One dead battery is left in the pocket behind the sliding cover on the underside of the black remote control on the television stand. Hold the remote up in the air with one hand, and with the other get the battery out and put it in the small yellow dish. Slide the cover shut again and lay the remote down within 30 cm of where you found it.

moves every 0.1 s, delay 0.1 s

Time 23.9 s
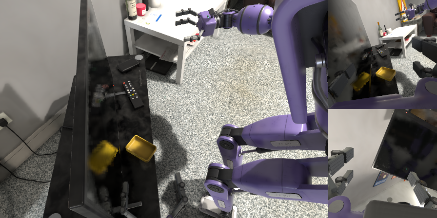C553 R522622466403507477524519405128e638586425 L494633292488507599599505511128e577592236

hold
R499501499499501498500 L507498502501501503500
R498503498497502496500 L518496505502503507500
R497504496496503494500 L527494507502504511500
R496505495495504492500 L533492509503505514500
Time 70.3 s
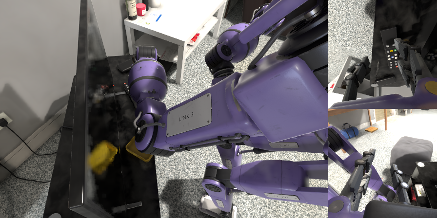C553 R557617323517535408403525492046e607596439 L480663411485595528411500454068e499601309

L505495500
L501500501
hold
hold
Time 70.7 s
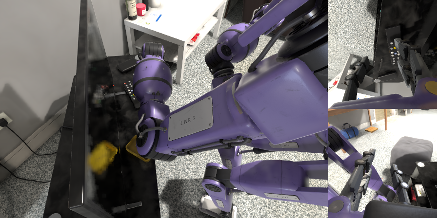C553 R557617323517535408403525492046e607596439 L483659410484594530411500454068e500602308

hold
hold
hold
hold
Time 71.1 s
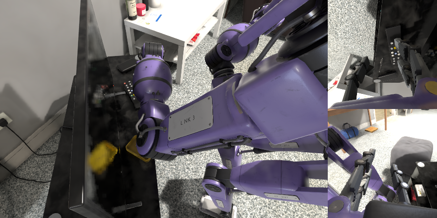C553 R557617323517535408403525492046e607596439 L483659410484594530411500454068e500602308

hold
hold
hold
hold
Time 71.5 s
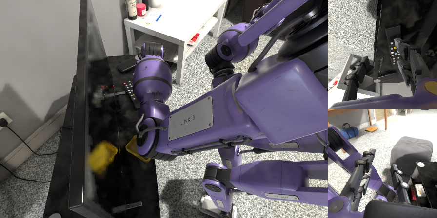C553 R557617323517535408403525492046e607596439 L483659410484594530411500454068e500602308

done
